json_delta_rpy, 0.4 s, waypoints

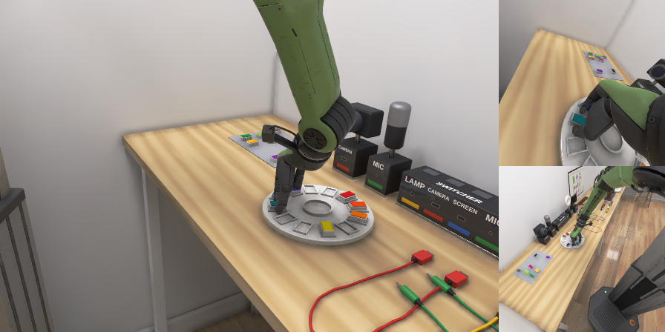R 61 -532 878, -1 19 -98, 100 -3 -1, 16, tips 15 25 124, 15 68 125, 7 44 68, -10 42 60. Base. Camera -601 -437 1245, 91 -5 -41, -4 -100 3

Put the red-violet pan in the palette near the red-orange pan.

{"arm": {"position": {"x": -0.2, "y": 0.2, "z": 7.1}, "rotation": {"roll": 1.6, "pitch": 0.5, "yaw": 0.0}, "grip": 0.16, "thumb": {"thumb_x": 0.0, "thumb_y": 0.1, "thumb_z": 0.0}, "index": {"index_x": -0.2, "index_y": -0.2, "index_z": 0.0}, "middle": {"middle_x": -0.2, "middle_y": -0.2, "middle_z": 4.6}, "ring": {"ring_x": 0.1, "ring_y": -2.2, "ring_z": 5.7}}}
